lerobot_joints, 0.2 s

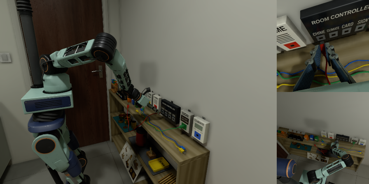R joints 56 73 49 118 13 -42 114, 626 -87 80, 76 0 -65, 0 -100 1, 14. Torso joints 425. Base. Camera 113 -924 501, 39 88 -28, 91 -41 0
{"j1.pos": 56.3, "j2.pos": 72.9, "j3.pos": 49.0, "j4.pos": 118.3, "j5.pos": 12.8, "j6.pos": -41.8, "j7.pos": 113.9, "grip.pos": 10, "t1.pos": 425.1, "forward.pos": 0.0, "left.pos": 0.0, "turn_left.pos": 0.0}

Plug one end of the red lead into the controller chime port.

{"j1.pos": 56.3, "j2.pos": 72.9, "j3.pos": 49.1, "j4.pos": 118.3, "j5.pos": 12.8, "j6.pos": -41.8, "j7.pos": 113.9, "grip.pos": 0, "t1.pos": 425.1, "forward.pos": 0.0, "left.pos": 0.0, "turn_left.pos": 0.0}
